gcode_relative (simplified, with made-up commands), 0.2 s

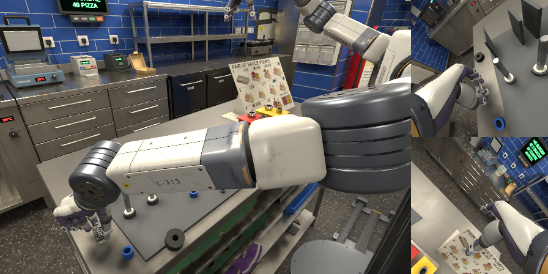R 623 -125 445, 0 0 -100, 100 0 0, 96, tips 15 -12 123, 21 106 124, 4 106 125, -13 107 122, -28 104 102. L 600 627 37, 0 0 -100, -100 -1 0, 33, tips 15 -23 124, 24 -70 126, 6 -70 125, -10 -40 66, -21 -39 59. Base. Camera 233 792 421, 46 -77 -45, -86 -51 0

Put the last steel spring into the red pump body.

T2 G91 G1 X0.0 Y0.0 Z0.0 A0.0 B0.0 C0.0 S22.8
T2 M100 (thumb) -0.1 -4.9 0.0
T2 M100 (index) 0.0 6.0 0.0
T2 M100 (middle) 0.1 4.8 -0.1
